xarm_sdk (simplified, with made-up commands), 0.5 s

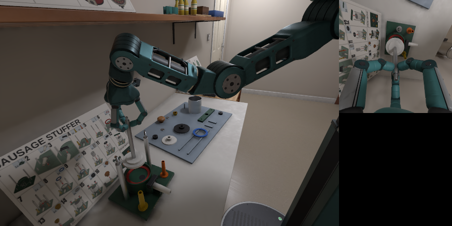R 569 347 1131, 0 0 -100, -93 36 0, 9, tips 0 -12 136, 11 7 136, -12 7 136. Base. Camera 238 673 1414, 42 -77 -47, -89 -46 -5
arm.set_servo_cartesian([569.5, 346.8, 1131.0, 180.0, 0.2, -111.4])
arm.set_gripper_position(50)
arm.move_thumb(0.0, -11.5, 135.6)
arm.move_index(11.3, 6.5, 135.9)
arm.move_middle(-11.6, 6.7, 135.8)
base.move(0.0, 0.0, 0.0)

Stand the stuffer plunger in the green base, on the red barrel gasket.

arm.set_servo_cartesian([569.1, 345.8, 1087.5, 180.0, 0.2, -111.4])
arm.set_gripper_position(0)
arm.move_thumb(0.0, 0.9, 126.0)
arm.move_index(-8.2, -4.0, 118.4)
arm.move_middle(6.8, -4.0, 119.1)
